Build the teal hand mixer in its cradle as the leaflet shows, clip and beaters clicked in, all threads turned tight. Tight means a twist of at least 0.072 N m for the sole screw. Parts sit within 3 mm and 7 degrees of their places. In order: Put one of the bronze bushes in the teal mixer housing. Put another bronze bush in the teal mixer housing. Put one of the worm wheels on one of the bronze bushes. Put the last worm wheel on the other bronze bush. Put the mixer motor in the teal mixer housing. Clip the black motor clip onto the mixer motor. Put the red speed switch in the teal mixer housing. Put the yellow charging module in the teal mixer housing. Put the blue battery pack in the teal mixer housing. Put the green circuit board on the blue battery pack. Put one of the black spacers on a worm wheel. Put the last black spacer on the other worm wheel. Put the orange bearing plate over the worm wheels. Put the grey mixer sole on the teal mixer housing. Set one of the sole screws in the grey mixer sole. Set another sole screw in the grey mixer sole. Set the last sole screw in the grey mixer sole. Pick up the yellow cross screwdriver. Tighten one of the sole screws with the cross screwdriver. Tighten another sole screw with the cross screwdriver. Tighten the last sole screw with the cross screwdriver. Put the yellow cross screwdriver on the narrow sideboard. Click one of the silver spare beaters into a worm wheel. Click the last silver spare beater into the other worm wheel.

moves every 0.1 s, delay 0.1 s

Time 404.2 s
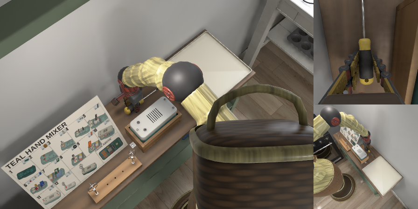C566 R469856409500600501568500427031e515704360

hold
hold
hold
R501499499500500500525
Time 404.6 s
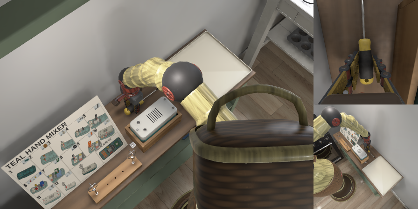C566 R469857409499600500568501427030e515704360

hold
R501498499
hold
hold
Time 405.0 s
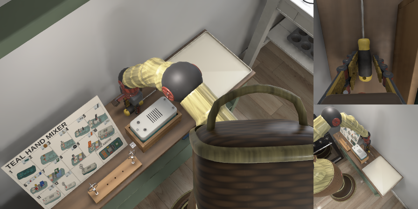C566 R469857409500600500568500427041e515704360

hold
hold
hold
R501497499
R501489499
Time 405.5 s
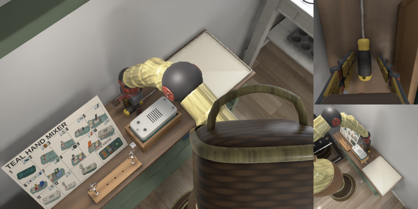C566 R469857409500600500568500427055e515704360

R501478499
R501462498
R501451496
R499445489
